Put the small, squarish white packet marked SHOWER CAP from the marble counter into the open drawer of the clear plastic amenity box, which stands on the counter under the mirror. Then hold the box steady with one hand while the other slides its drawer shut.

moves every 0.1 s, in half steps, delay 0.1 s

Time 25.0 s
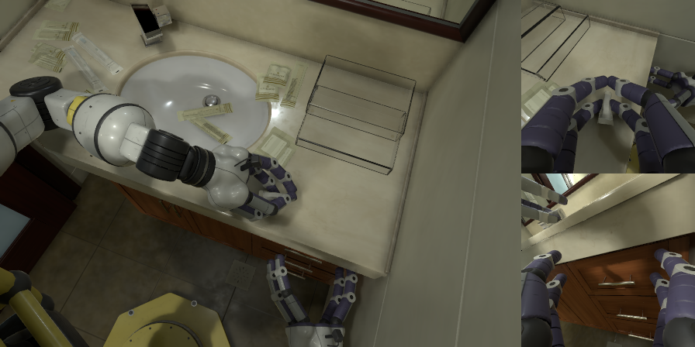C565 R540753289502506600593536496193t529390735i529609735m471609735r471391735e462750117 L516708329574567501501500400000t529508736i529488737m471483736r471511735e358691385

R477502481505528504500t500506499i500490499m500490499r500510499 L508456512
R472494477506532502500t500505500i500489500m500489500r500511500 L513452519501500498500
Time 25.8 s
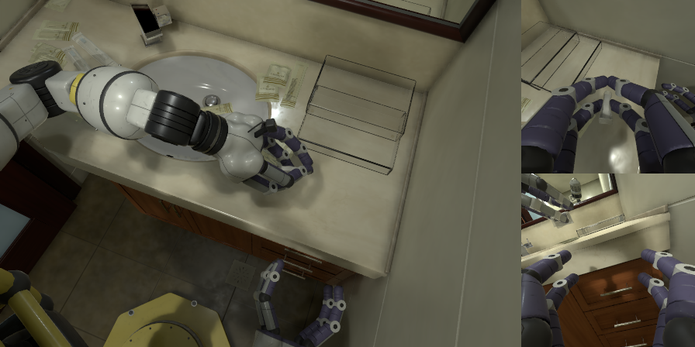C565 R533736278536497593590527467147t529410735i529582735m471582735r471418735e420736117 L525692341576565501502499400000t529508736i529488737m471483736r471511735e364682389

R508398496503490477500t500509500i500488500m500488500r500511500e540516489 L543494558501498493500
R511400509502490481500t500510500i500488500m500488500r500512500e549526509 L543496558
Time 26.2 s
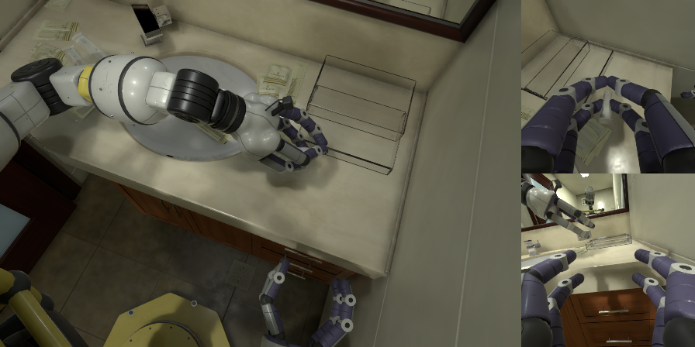C565 R535714278529492595595513472121t529421735i529568735m471568735r471431735e425739116 L535691354577563501502499400000t529508736i529488737m471483735r471511736e365680390

R530422561498486490500t500510500i500488500m500488500r500512500e579552593 L543490558502498494500
R534444575491488495500t500510500i500488500m500488500r500512500e582550611 L544490557
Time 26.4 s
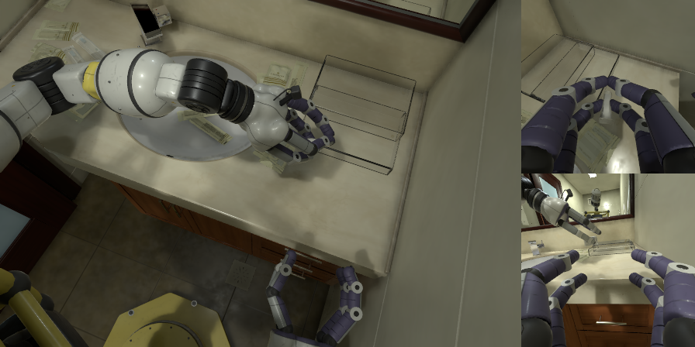C565 R538705283524492597597508477107t529428735i529561735m471561735r471438735e432744124 L539690360578562501502499400000t529508736i529488737m471483735r471511736e367679390

R535454580484492500500t500511500i500488500m500488500r500512500e605546605 L545486555
R531470575476496507500t500512500i500488500m500488500r500512500e598534611 L541490551501500498500
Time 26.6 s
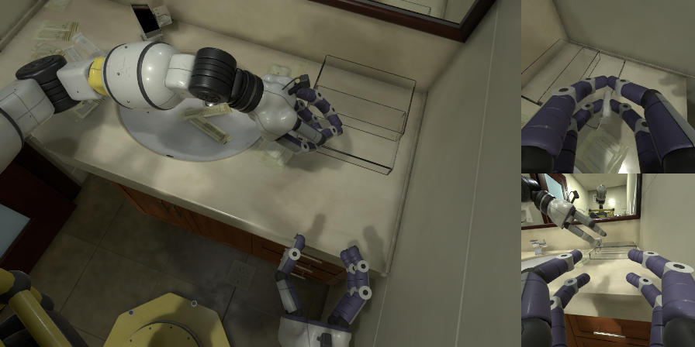C565 R541699292519495598598506481094t529434735i529554735m471554735r471445735e441750136 L545688367579562501502499400000t529508736i529488737m471483735r471511736e370678390

R529476568472498508500t500512500i500495500m500495500r500505500e578520634 L539492547
R526480566470500509500t500512500i500494500m500494500r500505500e572508645 L537498543
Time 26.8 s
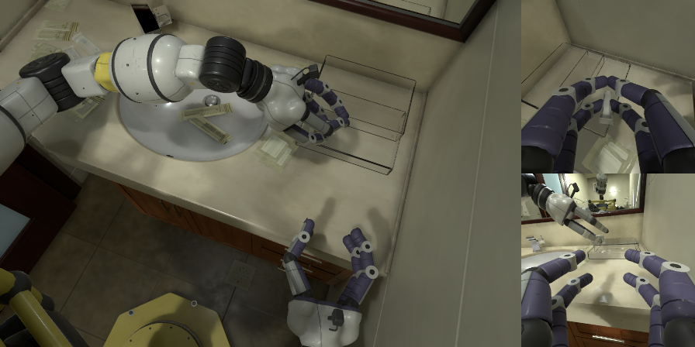C565 R544696301518505598598507482079t529442735i529547735m471547735r471452735e453754147 L549687372579562501501499400000t529508736i529488737m471483735r471511736e373676390

R526486560467500509500t500512500i500497500m500497500r500504500e578498642 L532506537
R523486557465502510500t500502499i500496499m500496499r500505499e583488641 L525510523
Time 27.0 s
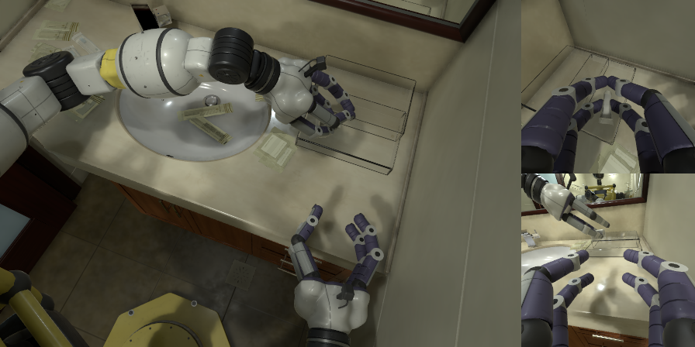C565 R547695307517516597598508481070t529449735i529545735m471545735r471454735e461755163 L553687376578562500501499400000t529508736i529488737m471483735r471511736e376675390

R521488556465504510500t500509498i500485496m500485496r500517496e588478632 L516516516
R518490551465504510500t500502499i500497499m500497499r500503499e605472612 L509516508
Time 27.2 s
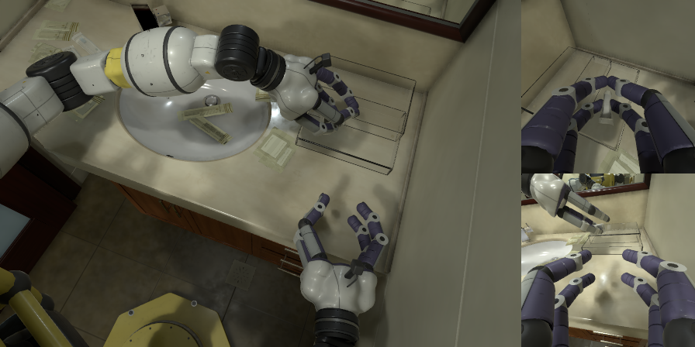C565 R550694314517529594597510480065t529452734i529542734m471542734r471457734e469754178 L556688379579562500501499400000t529508736i529488737m471483735r471511736e378674389

R517492545467504509500t500512498i500487497m500487497r500512497e622470585
R515494535474502507500t500501501i500508502m500508502r500492502e602470565
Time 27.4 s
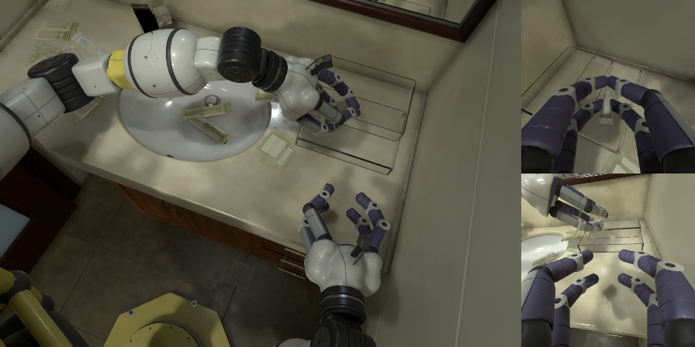C565 R552694319517541589597511476053t529456733i529536733m471536733r471464733e480751190 L557690380579562501502499400000t529508736i529488737m471483735r471511736e379675389

R511496525482502506500e561474552
R504496514489500504500
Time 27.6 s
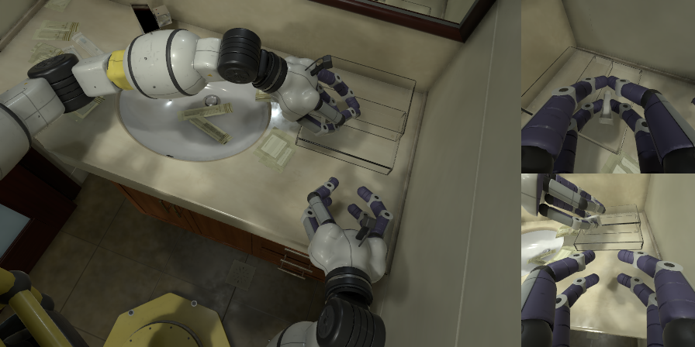C565 R553694322517549585596511474050t529460733i529536733m471536733r471464733e491748197 L557690379579561501502500400000t529508736i529488737m471483735r471511736e379675389

hold
hold
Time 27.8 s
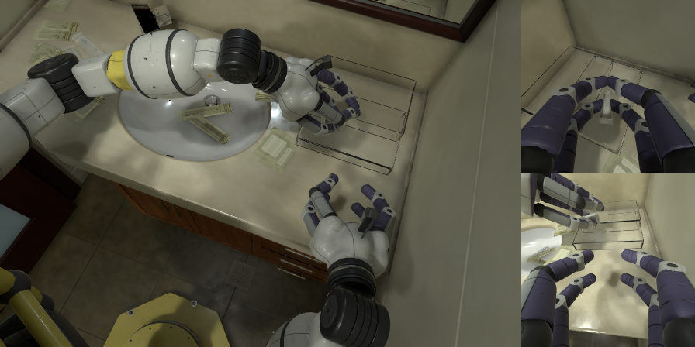C565 R554694323517553583596511474058t529458734i529542734m471542734r471458734e495746201 L557690380579561502502500400000t529508736i529488737m471483735r471511736e379675389

hold
R500502500
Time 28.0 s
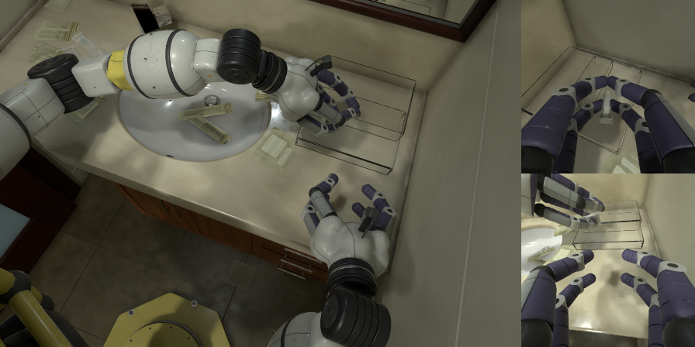C565 R553694323517553583596511474059t529458734i529542734m471542734r471458734e495746202 L557690379579561502502500400000t529508736i529488737m471483735r471511736e379675389

hold
R500500500
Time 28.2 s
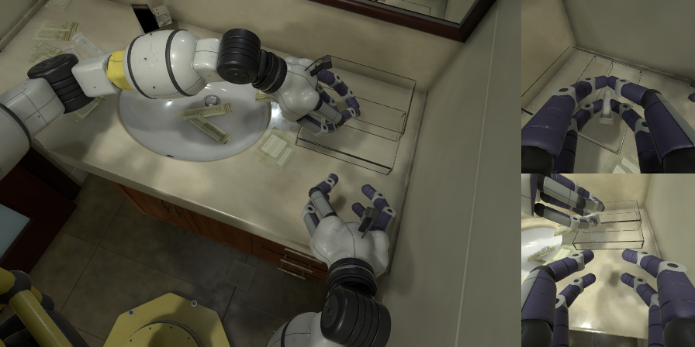C565 R553694323516552584596511474059t529458734i529542734m471542734r471458734e495746201 L556690379579561502502500400000t529508736i529488737m471483735r471511736e378675389

hold
hold
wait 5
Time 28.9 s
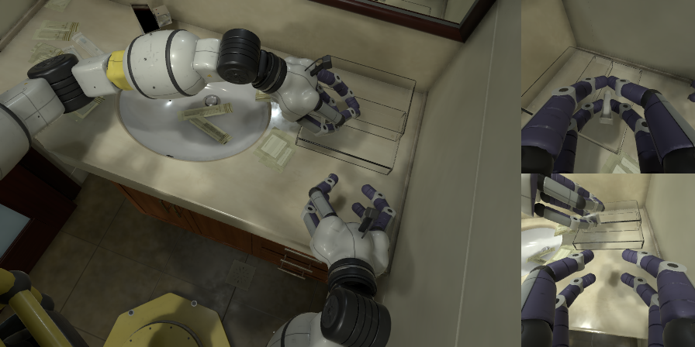C565 R553694323516552584596511474059t529458734i529542734m471542734r471458734e495746201 L556690379579561502502500400000t529508736i529488737m471483735r471511736e378675389

hold
hold
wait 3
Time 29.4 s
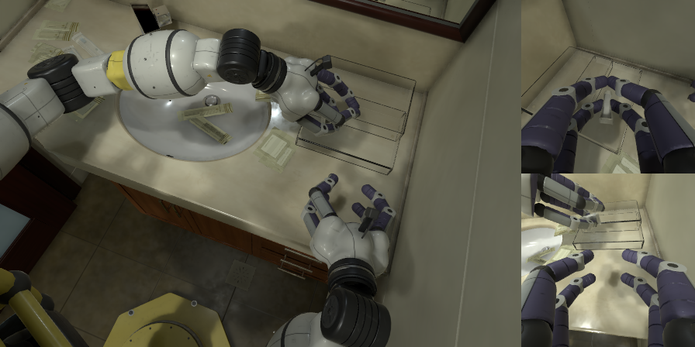C565 R553694323516552584596511474059t529458734i529542734m471542734r471458734e495746201 L556690379579561502502500400000t529508736i529488737m471483735r471511736e378675389

hold
hold
